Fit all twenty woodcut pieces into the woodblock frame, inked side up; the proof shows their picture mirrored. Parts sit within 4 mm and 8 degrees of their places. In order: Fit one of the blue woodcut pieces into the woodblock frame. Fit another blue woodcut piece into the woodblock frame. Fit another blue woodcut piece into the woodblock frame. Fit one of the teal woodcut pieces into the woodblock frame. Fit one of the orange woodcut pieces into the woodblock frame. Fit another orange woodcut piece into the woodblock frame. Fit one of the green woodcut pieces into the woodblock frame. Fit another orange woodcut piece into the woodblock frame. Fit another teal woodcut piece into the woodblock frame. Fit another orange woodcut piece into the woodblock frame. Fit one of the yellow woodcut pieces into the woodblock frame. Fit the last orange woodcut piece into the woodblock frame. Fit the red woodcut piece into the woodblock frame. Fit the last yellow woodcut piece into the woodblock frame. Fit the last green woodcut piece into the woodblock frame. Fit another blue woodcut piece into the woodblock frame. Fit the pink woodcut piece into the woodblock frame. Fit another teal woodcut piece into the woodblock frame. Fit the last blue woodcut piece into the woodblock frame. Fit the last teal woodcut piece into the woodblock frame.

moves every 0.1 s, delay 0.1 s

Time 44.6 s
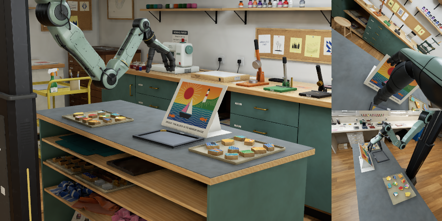C511 R488569886500600500578500562115t519487648i527625649m505626650r484626645e426572820

hold
Rm500498500
Ri497500500m500477498r500488501
Ri495500500m501448482r500451492
Ri493500499m502435455r502430465
Rm502452449r503439438
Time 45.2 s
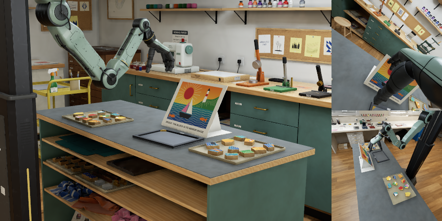C511 R488569886500600500578500562099t519487648i524624649m506586640r483593643e426572820

Rm502479463r504471444
Rm501495485
Rm501498492
Ri500501500m500500495
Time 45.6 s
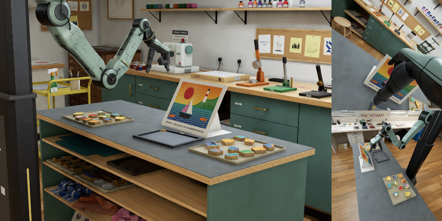C511 R488568886500600500578500562080t520487647i520621650m508553595r487548581e426572820

R499502501500499501500t500503501i500497500m500500496r500500499
R498506502500498502500t500507501i500494500
R495514505499497504500t500510501i500491500
R492523509498494507500t500511500i500490500
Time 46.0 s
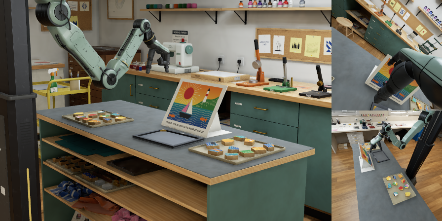C511 R487570887498600500577502564073t520492649i520616650m508552590r487548580e426572819

R489532513497491511500t500510500i500490500
R486541517496489514500t500511500i500489498
R484546519495488515500t500510500i500489492
R483548519494488514500t500510496i501490487
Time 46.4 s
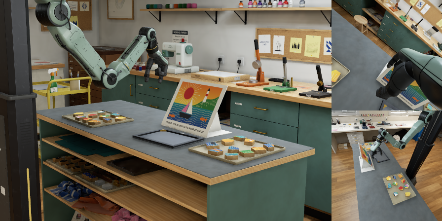C511 R481586893481598492565519573052t520505649i520602649m508552590r487548580e426572819

R484545518494488513500t501511488i502491483
R485541518494489512500t501510484i500497492
R486537516494491510500t502508484i501496494
R487533514495492509500
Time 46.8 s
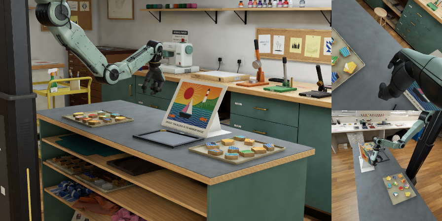C511 R473605900464590476546539580033t521519636i521591633m508552590r487548580e428568824

R489528512495493507500t500501499i500499500
R493519509497495504500t500506500i501495499m500500498r500500498
R496511506499497502500t500501499i500500499m500500499r499500500
Rt500501500i500499499
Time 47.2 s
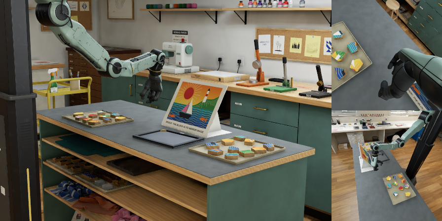C511 R469616904458584466534549580026t522524631i522587631m508552589r487548579e431560830

Rt500499498i500501499m500500501r500500501
R500500500t500500499
R500500500500500500500
hold
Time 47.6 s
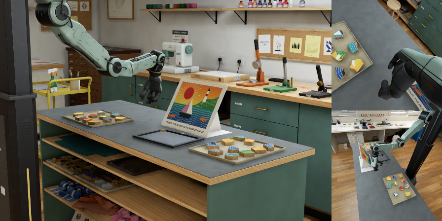C511 R468617904459584466533549581026t522524629i522588630m508552589r487548580e431560831

hold
hold
R496501499500501500500
R491502497500502500500
R483503495499503499500
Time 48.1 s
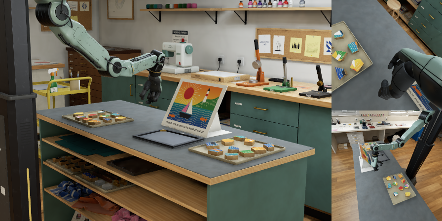C511 R468617904458584466534549581026t522524629i522588630m508552589r487548580e431560831

R475504492499505499500
R465507489499508500500
R458508487498509500500
R455508486498509499500
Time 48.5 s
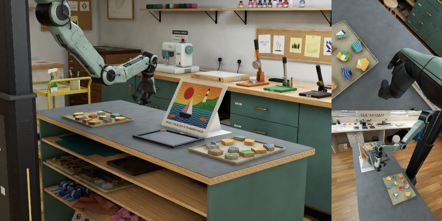C511 R457619901457585469541549577026t522524629i522588630m508552589r487548580e422571825

R456508487498509499500
R461508489498508500500
R470506492498507501500
R481504494499504501500
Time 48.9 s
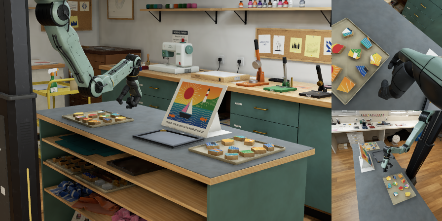C511 R439622895455585474552549570026t522524629i522588630m508552589r487548580e408583816

R489503496499502501500
hold
R499500500
R500500500500500500500
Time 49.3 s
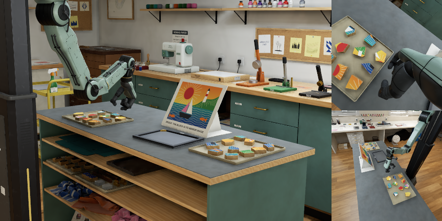C511 R433623893453585475555550567026t522524629i522588630m508552589r487548580e405585813

hold
hold
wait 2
R503499496500501500500
R507499490500503500500
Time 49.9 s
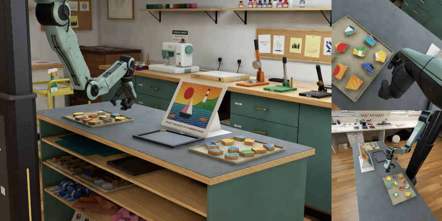C511 R433623893453585475555550567026t522524629i522588630m508552589r487548580e405585813

R513499479501506501500
R519499469501509501500
R527498458500512501500
R532498449500514501500
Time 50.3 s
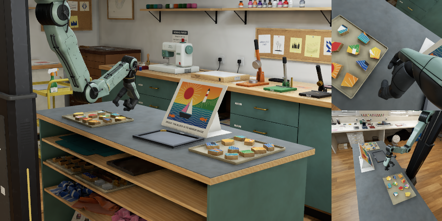C511 R438623885450585480560550562026t522524629i522588630m508552589r487548580e405588807

R534498445501515501500
R535497445501515501500
R535497446500515501500
R535498446500515501500
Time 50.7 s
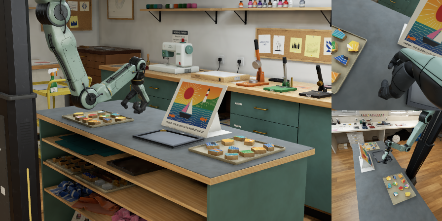C511 R453621862446584494572550548026t522524629i522588630m508552589r487548580e406592794

R534499445500515501500
R535498445500515500500
R535498445500515500500
R534498445501515500500
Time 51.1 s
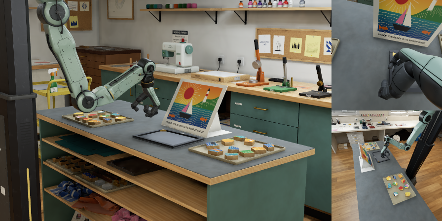C511 R469620839445583508581550530026t522524629i522588630m508552589r487548580e407593785

R534498445501515500500
R534497445500515500500
R534496446500515500500
R533495446500515501500
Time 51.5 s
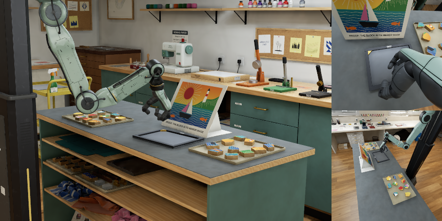C511 R484619816448582523586550512026t522524629i522588630m508552589r487548580e411593777

R533494445500515501500
R533494444500514501500
R532494445500514501500
R532492445499514502500
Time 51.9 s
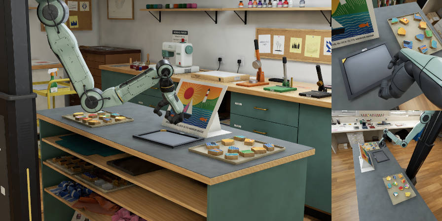C511 R499617792453581535585552493026t522524629i522588630m508552589r487548580e420590770

R532491445499514502500
R531492446500514502500
R526493454500512501500
R521494464500509501500
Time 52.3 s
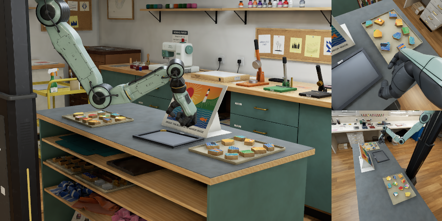C511 R513613769459579545580556476026t522524629i522588630m508552589r487548580e432583760

R514496477499506500500
R508498487499504500500
R504499495
hold
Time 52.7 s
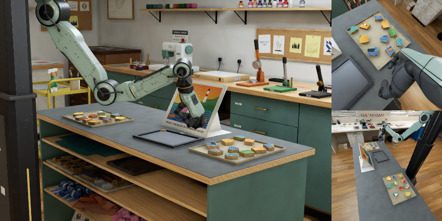C511 R520612757462578550576557468026t522524629i522588630m508552589r487548580e438579755

hold
hold
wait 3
R502501497
R506502493499501500500
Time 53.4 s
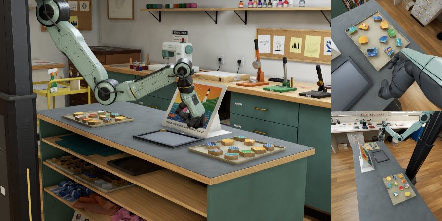C511 R521612757463578550576556468026t522524629i522588630m508552589r487548580e438578755

R513504486498502499500
R519505480498502499500
R526508472497502500500
R531510467496502500500
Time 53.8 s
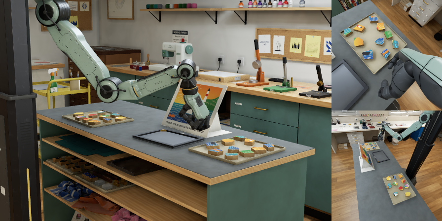C511 R526613751464579549576556465026t522524629i522588630m508552589r487548580e442575753

R531509467495503499500
R529508469495503499500
R526508473496502499500
R523507476496502499500
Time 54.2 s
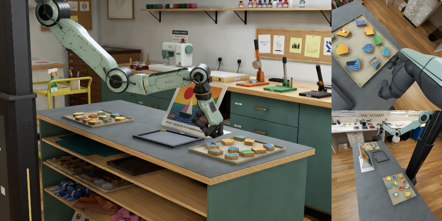C511 R539618737465582546574554460026t522524629i522588630m508552589r487548580e453562746

R517505481496502499500
R511503488
R506502494498501498500
hold
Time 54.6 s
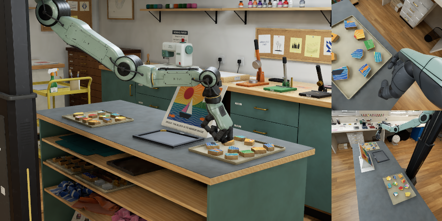C511 R547620729465583544573553457026t522524629i522588630m508552589r487548580e461550742

hold
hold
hold
hold
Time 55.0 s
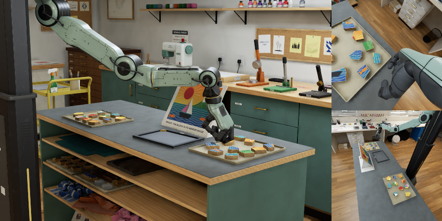C511 R548620729467584543573551456026t522524629i522588630m508552589r487548580e461551742

hold
R498496501498501499500
R494492501497501498500
R491489501495502497500
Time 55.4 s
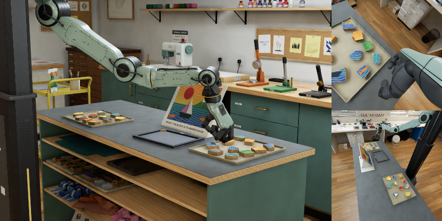C511 R547619729468585541574550454026t522524629i522588630m508552589r487548580e460553743

R489487501494502496500
R488486502494502495500
R486485502493503495500
R485483502492503495500
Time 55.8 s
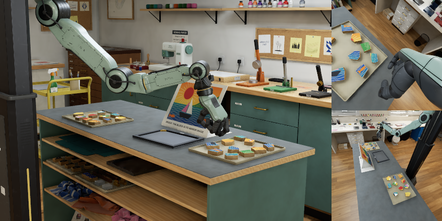C511 R543614729476591534575539447026t522524629i522588630m508552589r487548580e451565747

R485482502492502495500
R487485502494502496500
R491491501496502498500
R496496500
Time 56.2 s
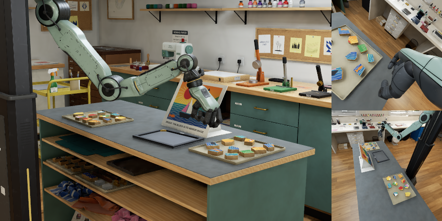C511 R537607729485596525576527440026t522524629i522588630m508552589r487548580e443574751

hold
hold
hold
hold
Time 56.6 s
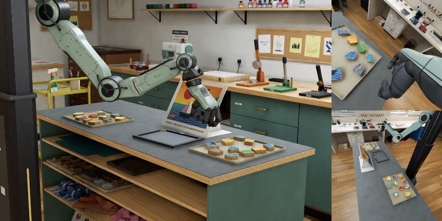C511 R537607729485596524575527440026t522524629i522588630m508552589r487548580e442574752

hold
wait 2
B500500503
B500500507
B500500512
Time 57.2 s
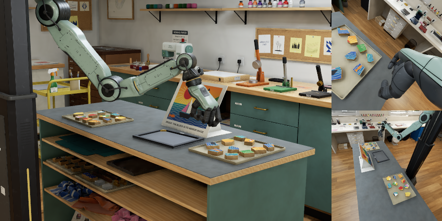C511 R537607729485596524575527440026t522524629i522588630m508552589r487548580e442574752

B500500516
B500500520
R500500501 B500500525
B500500529
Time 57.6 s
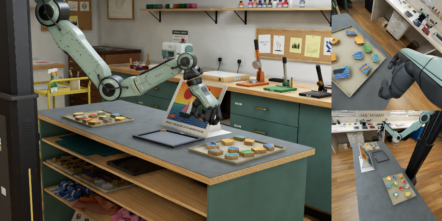C511 R538607737484596524578527444026t522524629i522588630m508552589r487548580e443574756

R500500501 B500500533
R500500501 B500500537
B500500541
B500500544
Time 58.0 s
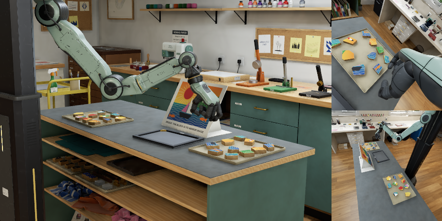C511 R539607755481596522583527452026t522524629i522588630m508552589r487548580e442574764

B500500548
B500500551
B500500554
B500500557
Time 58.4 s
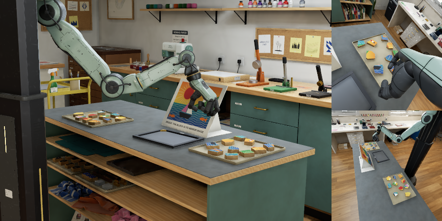C511 R538607781478596519589527465026t522524629i522588630m508552589r487548580e441574775

R499500501 B500500560
B500500562
B500500564
R500499500 B500500565
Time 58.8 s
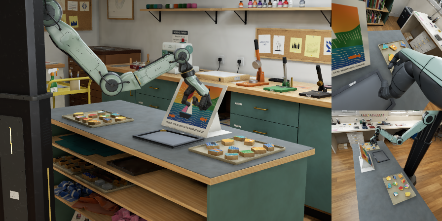C511 R530607812475596515594527481026t522524629i522588630m508552589r487548580e436574789

B500500567
B500500569
B500500570
B500500570
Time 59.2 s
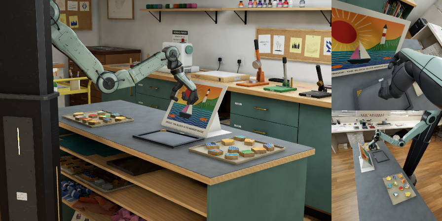C511 R516607845473596509596527501026t522524629i522588630m508552589r487548580e428574803

B500500570
B500500570
B500500570
B500500570
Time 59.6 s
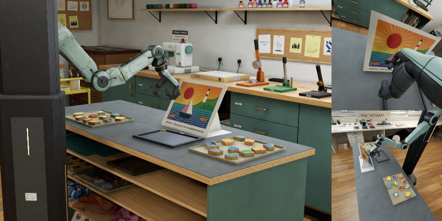C511 R493607876471596503594527522026t522524629i522588630m508552589r487548580e417574816

B500500569
R499500500 B500500568
B500500567
R500500500 B500500565
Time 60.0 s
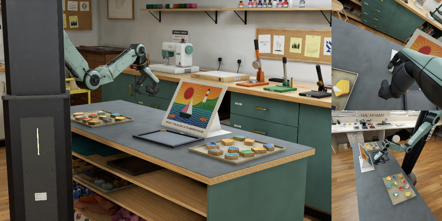C511 R465607901471596497587527541026t522524629i522588630m508552589r487548580e403574826

B500500563
B500500561
B500500558
B500500555
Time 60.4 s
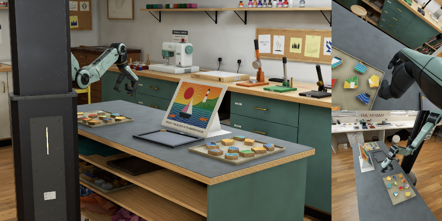C511 R435607918473596491577527557026t522524629i522588630m508552589r487548580e389574833

B500500553
B500500550
B500500546
B500500543
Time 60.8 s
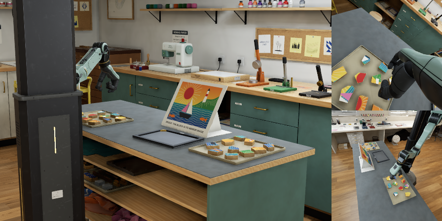C511 R408607928474596487567527569026t522524629i522588630m508552589r487548580e377574836

R501500499 B500500539
B500500535
B500500531
B500500527
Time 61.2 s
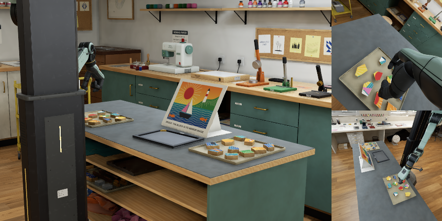C511 R387607931476596484558527577026t522524629i522588630m508552589r487548580e367574837

B500500523
B500500518
R501500500 B500500514
B500500510
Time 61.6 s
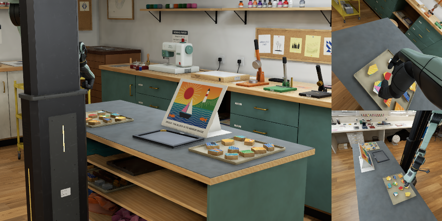C511 R375607933477596482552527581026t522524629i522588630m508552589r487548580e361574837

R501499500
hold
hold
hold
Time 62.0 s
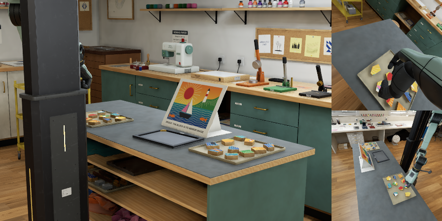C511 R372607933478596482551527582026t522524629i522588630m508552589r487548580e360574837

B499500500
B494500499
B488500498
B481500497
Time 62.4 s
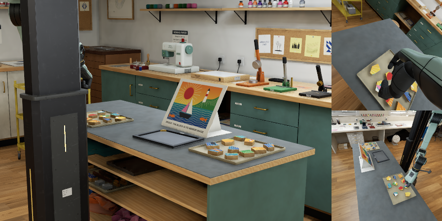C511 R373607932478596482551527582026t522524629i522588630m508552589r487548580e361574836

B475500496
B469500495
B464500494
B459500493
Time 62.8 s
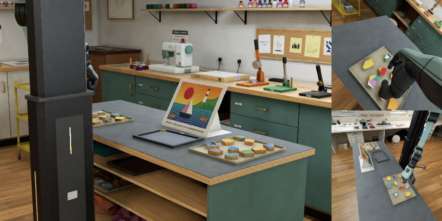C511 R384607923478596482552527581026t522524629i522588630m508552589r487548580e369574829

B454500492
B450501491
B446501490
B443500492
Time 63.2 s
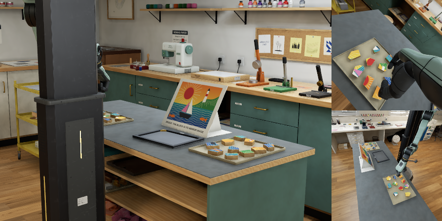C511 R403607908477596483554527580026t522524629i522588630m508552589r487548580e385574814

B440500492
B438501489
B436501489
B436501491
